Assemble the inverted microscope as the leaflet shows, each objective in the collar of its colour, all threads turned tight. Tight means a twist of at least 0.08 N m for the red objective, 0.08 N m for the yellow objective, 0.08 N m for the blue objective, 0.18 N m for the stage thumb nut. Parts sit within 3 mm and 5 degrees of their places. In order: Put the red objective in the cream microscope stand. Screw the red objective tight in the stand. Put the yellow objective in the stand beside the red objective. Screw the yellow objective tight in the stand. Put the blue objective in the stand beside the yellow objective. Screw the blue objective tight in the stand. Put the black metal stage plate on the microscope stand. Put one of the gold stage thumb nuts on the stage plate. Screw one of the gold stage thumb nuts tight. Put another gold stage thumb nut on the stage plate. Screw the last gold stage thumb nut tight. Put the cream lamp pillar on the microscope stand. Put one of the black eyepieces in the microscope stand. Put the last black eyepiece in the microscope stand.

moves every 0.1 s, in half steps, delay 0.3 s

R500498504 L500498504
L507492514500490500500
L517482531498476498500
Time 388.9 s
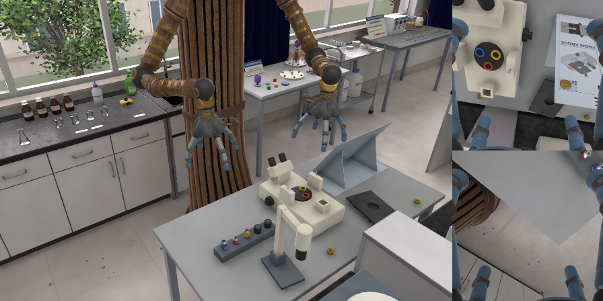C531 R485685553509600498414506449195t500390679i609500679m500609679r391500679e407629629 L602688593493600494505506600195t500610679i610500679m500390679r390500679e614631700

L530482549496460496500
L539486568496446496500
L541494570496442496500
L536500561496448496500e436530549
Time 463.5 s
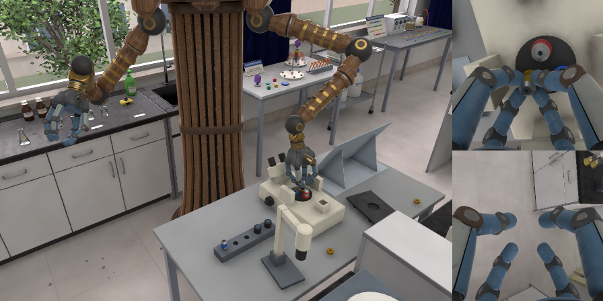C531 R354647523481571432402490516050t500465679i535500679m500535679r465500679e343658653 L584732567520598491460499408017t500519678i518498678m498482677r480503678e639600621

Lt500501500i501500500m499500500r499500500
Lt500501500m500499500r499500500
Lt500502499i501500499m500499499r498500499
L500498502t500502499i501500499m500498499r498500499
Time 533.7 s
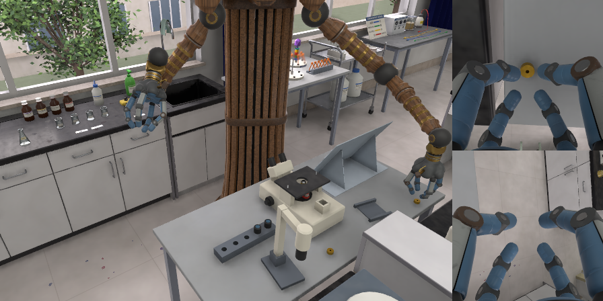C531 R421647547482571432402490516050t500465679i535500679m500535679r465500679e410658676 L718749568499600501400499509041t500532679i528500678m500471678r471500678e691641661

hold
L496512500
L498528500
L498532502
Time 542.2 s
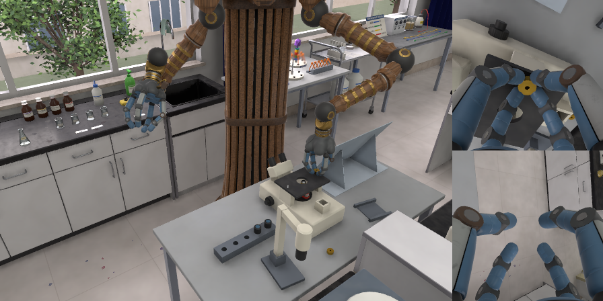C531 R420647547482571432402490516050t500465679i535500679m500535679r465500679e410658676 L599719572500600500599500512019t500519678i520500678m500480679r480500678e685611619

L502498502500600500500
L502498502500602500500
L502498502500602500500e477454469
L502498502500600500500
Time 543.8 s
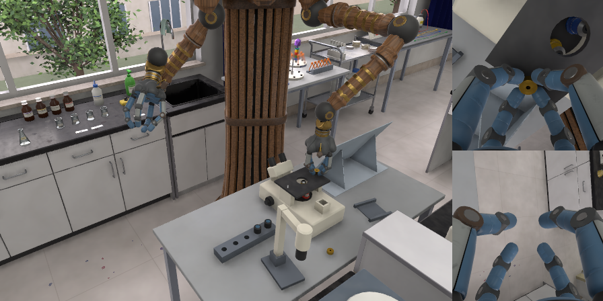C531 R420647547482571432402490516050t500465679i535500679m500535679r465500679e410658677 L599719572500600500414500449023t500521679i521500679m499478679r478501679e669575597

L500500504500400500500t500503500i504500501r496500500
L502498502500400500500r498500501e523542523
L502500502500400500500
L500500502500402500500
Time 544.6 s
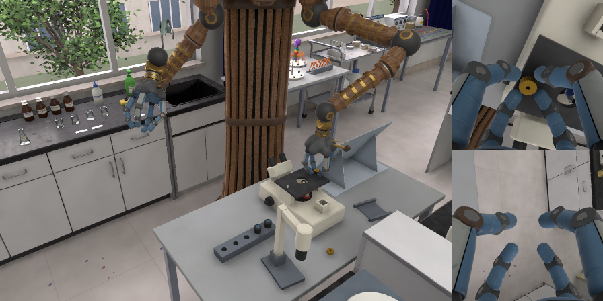C531 R420647547482571432402490516050t500465679i535500679m500535679r465500679e410658676 L599719572500600501533501406033t500527678i527500679m500474679r472500679e679591607

L500500502500398500500
L502500502500396500500e509550528
L502500502500396500500
L500498502500398500500
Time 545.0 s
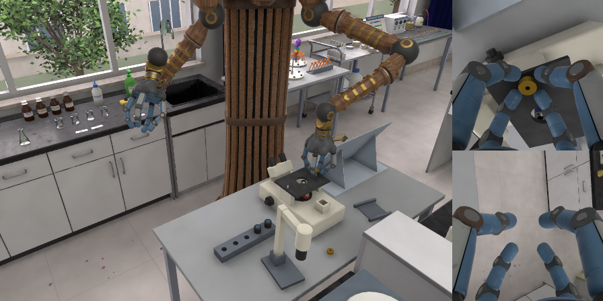C531 R420647547482571432402490516050t500465679i535500679m500535679r465500679e410658677 L599719572500600500593500463033t500527678i527500679m500474679r472500679e684604615

L500500502500396500500
L502500502500396500500e497556532
L500500502500396500500
L500498502498396498500
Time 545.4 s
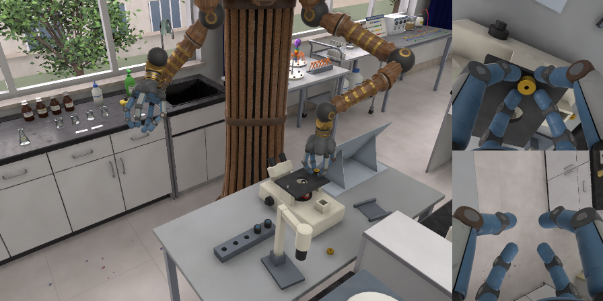C531 R420647547482571432402490516050t500465679i535500679m500535679r465500679e410658676 L599719572499600500595500531033t500527678i527500679m500474679r472500679e685613621

L500500504500396498500
L502500502500396500500e482562537
L502500502500396500500
L500500502500398498500
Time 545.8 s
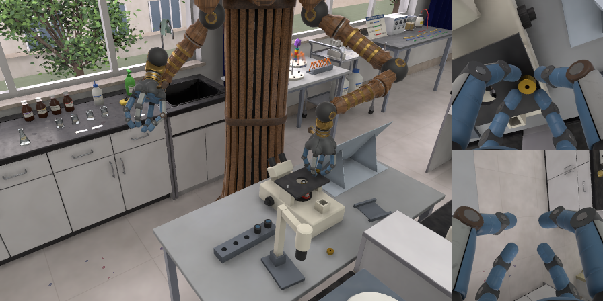C531 R420647547482571432402490516050t500465679i535500679m500535679r465500679e410658676 L599719572500600500544500590033t500527678i527500679m500474679r473500679e684627629

L500500502500398498500e468566537
L500498502498396500500
L500498502498396500500e460564540
L500500504500406498500t500496500i495500500m500505500r506500499
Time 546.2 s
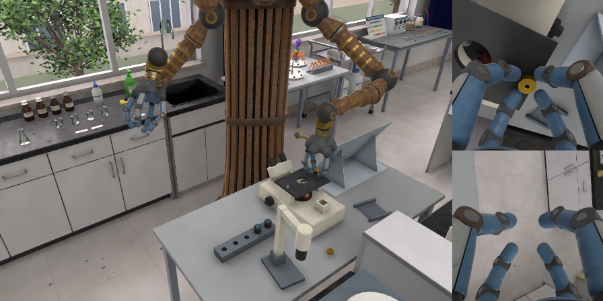C531 R420647547482571432402490516050t500465679i535500679m500535679r465500679e410658676 L599719572499600501458499591033t500527678i527500679m500474679r473500679e678645641

L502500502500426498500
L502500502498452498500t500496501i495500500m500505500r506500500e475526515
L500500502498480500500t500496500i495500500m500505500r505500500
Lt500495500i495500500m500505500r505500500
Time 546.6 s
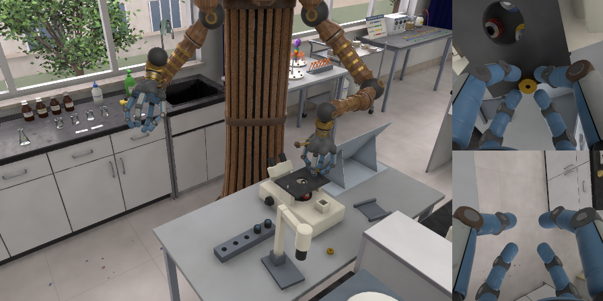C531 R420647547482571432402490516050t500465679i535500679m500535679r465500679e410658676 L599719572499600500411499545032t500526678i526500679m500474679r474500679e671655648

Lt500500499i499500500m500502500r501500500
L502500502t500495497i493500496m500507496r508500496
L502500502500510498500t500490495i486500492m500514492r515500492
L502500502500530500500t500488494i483500490m500516490r517500490
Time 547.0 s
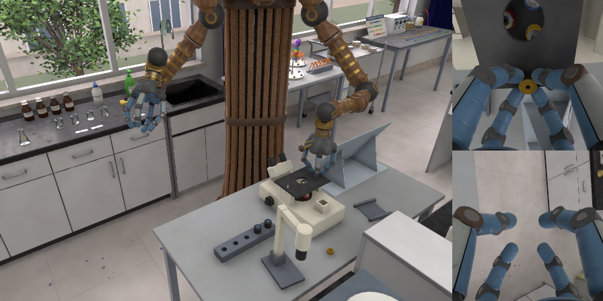C531 R420647547482571432402490516050t500465679i535500679m500535679r465500679e410658676 L599719572499600500403499525022t500522680i521500680m500480680r479500680e668659650

L502500502500558500500t500491496i487500493m500513493r513500493
L502498502500584500500t500491495i486500492r514499492e540444460
L502498502500598500500t500490494i485501491m501515491r516499491
L502500502500604502500t500488494i483501490m501517490r518499490e540430454
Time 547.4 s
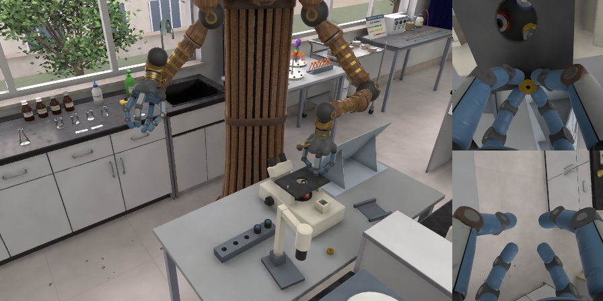C531 R420648547482571432402490516050t500465679i535500679m500535679r465500679e410658676 L599719572500600500408500540019t500520678i520500678m499481678r480501679e670657649

L502498502500606502500t500488494i482501490m501518490
L502498502500604500500r519499489
L502498502500604500500e522432453
L502498502502606500500
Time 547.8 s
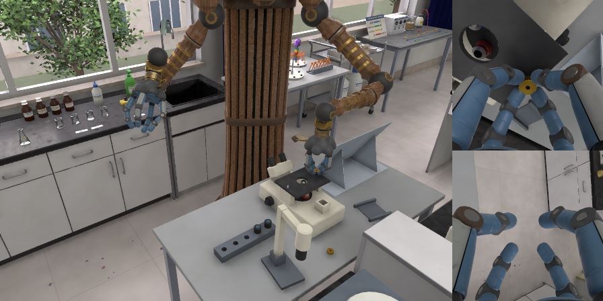C531 R420647547482571432402490516050t500465679i535500679m500535679r465500679e410658676 L599719572500600500460500592019t500520678i520500678m499481678r481500678e678644640

L502498502502606500500
L504498502500604502500e510434460
L504498502500604502500
L502498502500604500500
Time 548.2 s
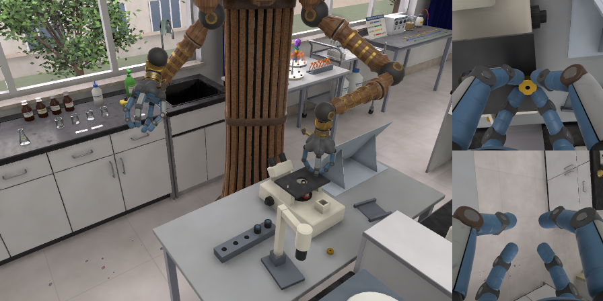C531 R420647547482571432402490516050t500465679i535500679m500535679r465500679e410658676 L599719572501600500538500593019t500520678i520500678m500481678r481500678e683630630

L502498502500604500500e496440460
L502498502500604500500
L504498502500604500500
L504498502500606500500e488440461
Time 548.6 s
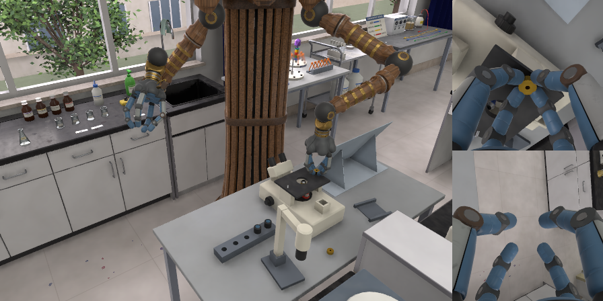C531 R420647547482571432402490516050t500465679i535500679m500535679r465500679e410658677 L599719572500600500596500529019t500520678i520499678m500481678r481500678e685613620

L502498502500604500500i482503490m501519489
L502498502500602500500
L502498502500600500500
L504498502500598500500
